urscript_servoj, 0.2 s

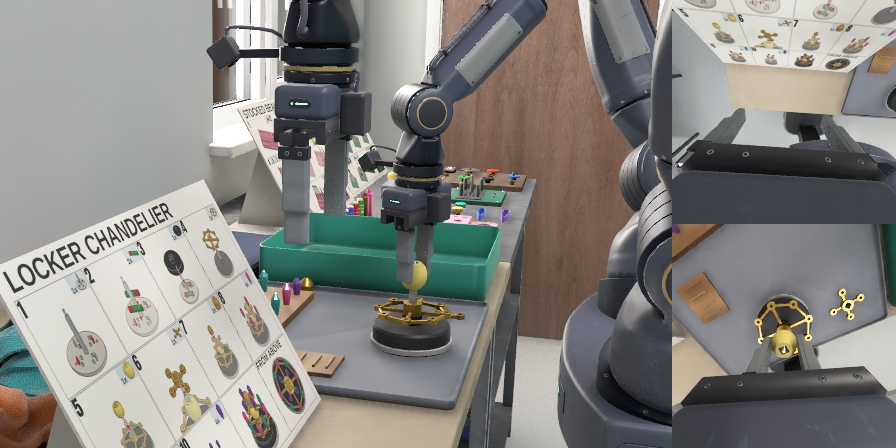R joints -11 25 0 118 -29 44 54, 388 -163 113, 0 0 -100, -36 -93 0, 36. L joints -1 6 0 99 -21 76 7, 400 280 281, 0 0 -100, 0 -100 0, 110. Torso joints 512. Base. Camera 167 1071 461, 26 -94 -22, -96 -27 2
servoj([-0.1892, 0.4414, -0.0064, 2.0567, -0.5017, 0.7700, 0.9340]) # right
rq_move(173) # right
servoj([-0.0230, 0.1118, 0.0038, 1.7259, -0.3607, 1.3299, 0.1183]) # left
rq_move(0) # left
set_torso([0.512])
set_base([0.000, 0.000, 0.0000])

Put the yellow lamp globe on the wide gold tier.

servoj([-0.1858, 0.4861, -0.0255, 2.0711, -0.5273, 0.7076, 0.9537]) # right
rq_move(255) # right
set_base([0.000, 0.000, 0.0001])
